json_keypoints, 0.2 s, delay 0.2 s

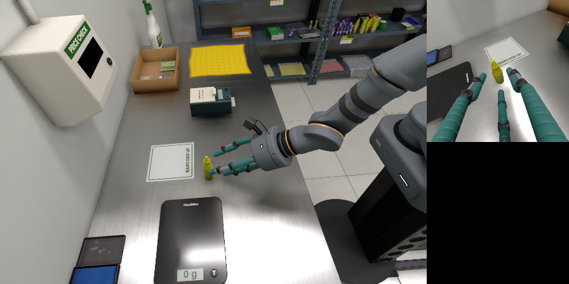R 631 12 67, 77 -21 -60, 6 -92 40, 57. Base. Camera 638 420 632, 1 -66 -75, -100 6 -6
{"arm": {"points": [537.8, 36.5, 138.6, 628.3, 47.1, 51.3, 632.9, -23.8, 81.9]}, "base": [0.0, 0.0, 0.000]}

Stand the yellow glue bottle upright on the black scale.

{"arm": {"points": [560.0, 30.9, 120.3, 650.2, 40.5, 33.0, 655.0, -29.0, 63.4]}}
